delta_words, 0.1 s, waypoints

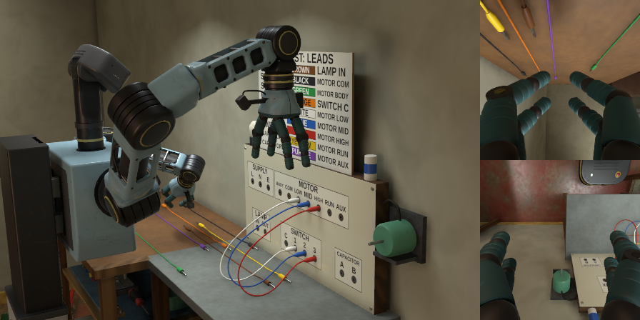R 71 247 1216, 0 100 0, -47 0 88, 112, tips 19 -66 131, 19 66 131, -19 66 131, -19 -66 131. L -242 567 2091, -36 64 68, -89 -1 -46, 21, tips 18 19 131, 19 -19 131, -19 -19 131, -19 19 131. Base. Camera 691, -1 20 98, 100 3 0

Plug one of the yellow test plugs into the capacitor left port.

R right 1 down 1i500500500m500500500r500500500 L right 83 down 34 away 43 tipaway 0 open 1i500499500m500500500r500500500 B500501500
